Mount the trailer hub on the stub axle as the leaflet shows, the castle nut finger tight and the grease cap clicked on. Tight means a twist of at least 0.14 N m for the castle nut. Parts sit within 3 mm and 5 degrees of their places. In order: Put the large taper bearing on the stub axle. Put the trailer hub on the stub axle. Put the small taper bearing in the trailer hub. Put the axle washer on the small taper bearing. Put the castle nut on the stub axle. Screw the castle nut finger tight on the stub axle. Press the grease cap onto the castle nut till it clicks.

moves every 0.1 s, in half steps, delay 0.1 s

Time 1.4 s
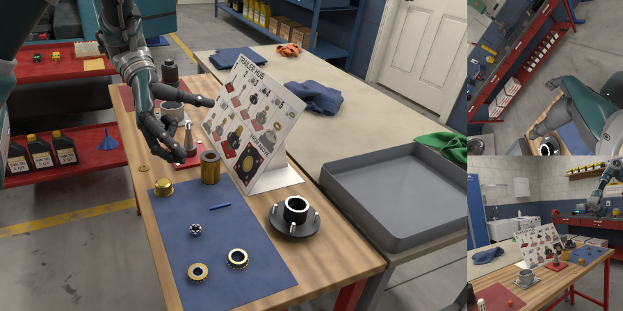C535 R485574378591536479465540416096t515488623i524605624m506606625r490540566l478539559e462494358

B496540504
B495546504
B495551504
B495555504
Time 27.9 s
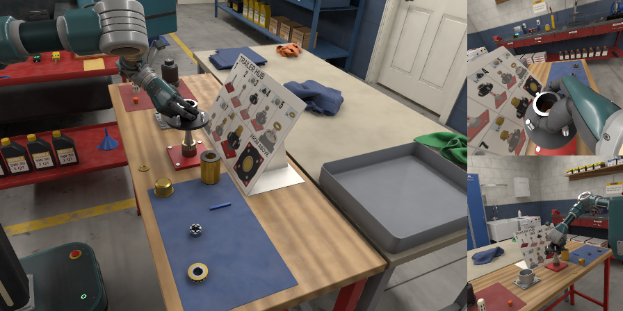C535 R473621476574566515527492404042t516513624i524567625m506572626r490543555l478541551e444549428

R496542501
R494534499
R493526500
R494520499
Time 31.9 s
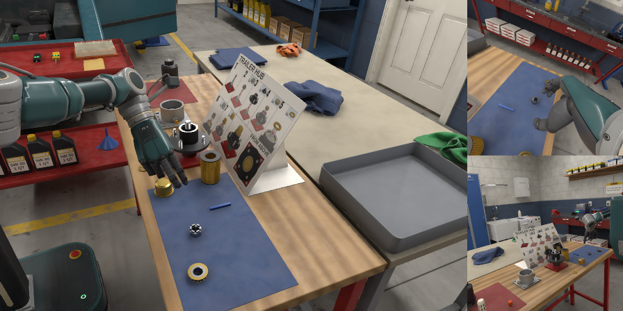C535 R474625401528595509538497407059t515510624i524584626m506584625r490540566l478539560e414555351

R533546406493498520500
R533548406494498522500
R533548409494496522500
R531546413493496520500
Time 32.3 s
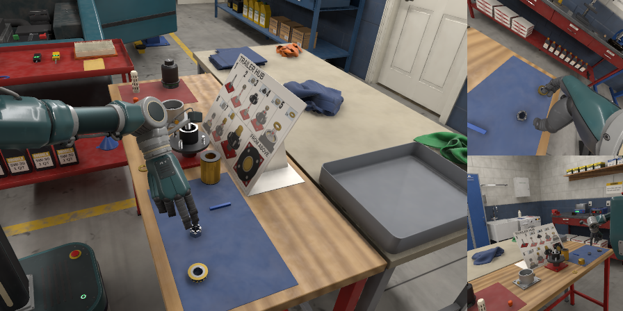C535 R481636381512599505540499408059t515510624i524584626m506584625r490540566l478539560e409558348

R526540424492498516500
R521530437494498512500
R512518459496498508500
R505510476498500504500
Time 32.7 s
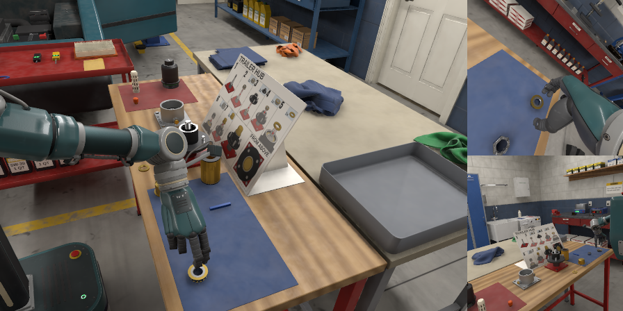C535 R486643366501600501542500409059t515510624i524584626m506584625r490540566l478539560e410558349

R500504490498500501500
hold
hold
hold
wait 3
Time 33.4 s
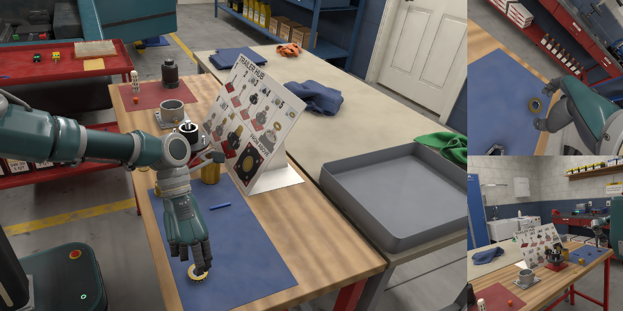C535 R486644365501600500542500409059t515510624i524584626m506584625r490540566l478539560e411558349

R498498504
hold
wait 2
R500516493
R505534486501500502500
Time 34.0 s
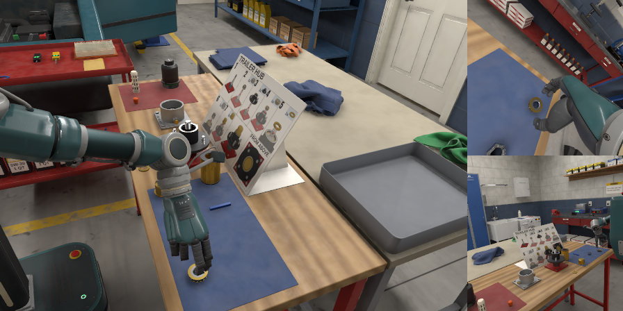C535 R487645365501600500542500409059t515510624i524584626m506584625r490540566l478539560e411558350

R506540488
R502538493t500504500i500499499m500497500
R499528498t500509500i500493499m500492500
R497518500t500513500i500488500m500488500
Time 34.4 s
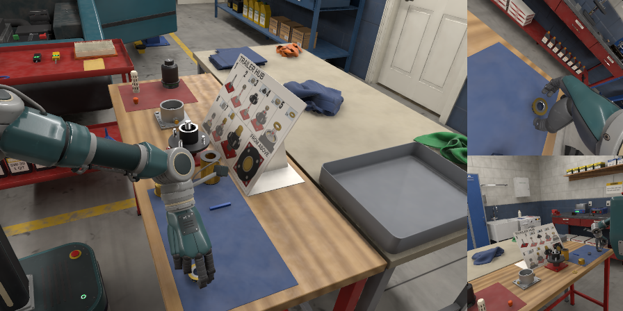C535 R488653363500600500542500409055t515512624i524583625m506582625r490540566l478539560e415559352

R496508501t500511500i500488500m500488500
R497502500t500509500i500489500m500489500
Rt500501500i500501500m500500499
Rt500506498i499501499m500499498r500500498l501500498
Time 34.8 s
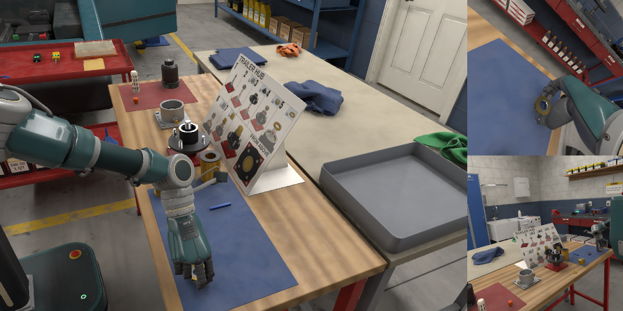C535 R488655363500600500542500409036t515520625i524571626m506571626r490540566l478539560e416559353

Rt501511498i499499499m500498498r500500497
Rt500509498m500496499l501500497
R497496502t500509499i500494500m500493499r500500497
R497484502i500494499r500500497l501500497
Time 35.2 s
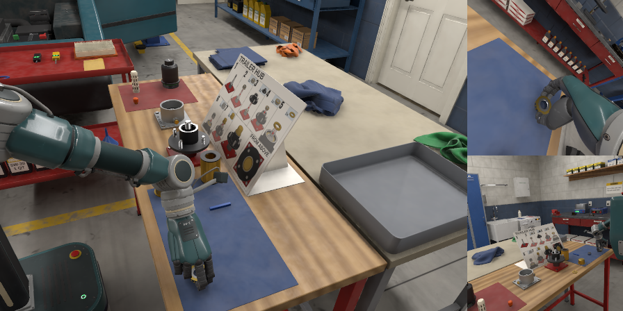C535 R488655363500600500542500409035t515523624i523573625m506573625r491540563l479539557e416559353

R498472507t500510498i500494499m500492498r500500497
R495464524500494500500t501511498r500500497l500500498
R490458544500486500500t501510498i499497499m500495498r499500497l500500498
R487452567500480500500t501511498i499496499m500494498
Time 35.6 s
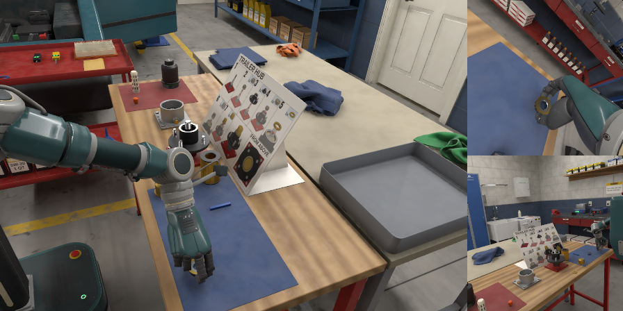C535 R487650366500600500545500411035t515522624i524571625m507572625r491540559l479539554e413558351

R485448585499474498500r500501498l500501498
R484448593500474500500
R484452596500474500500l500501499
R484456596500474500500r499501499l500501499
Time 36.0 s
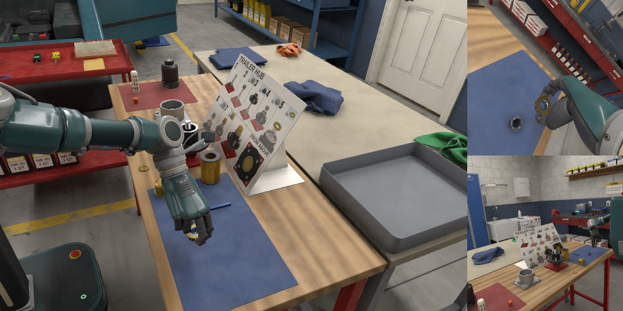C535 R484639384500600500560500420035t515522624i524571625m507572625r491540557l479540552e414557351

R485458598500472500500
R483460599500472500500
R483462602500474500500r500502499l500501500
R483464602500474500500
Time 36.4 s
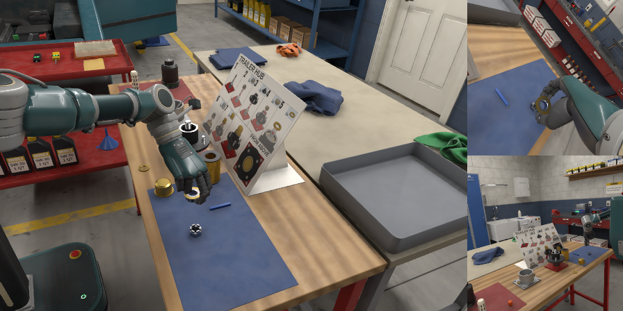C535 R481631406500600500575500434035t515522624i524571625m507572625r490541556l478541551e420555357

R483466602500472500500
R483468602501472502500e537482544
R483472602501474502500
R483474602502474499500
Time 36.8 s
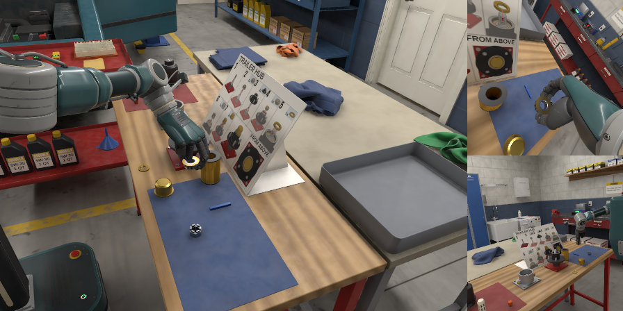C535 R478624428500600500587500451035t515522624i524571625m507572625r490543556l478542551e428552367

R483476602502474499500
R482480605500474500500
R483484606500474500500
R483490606500472500500
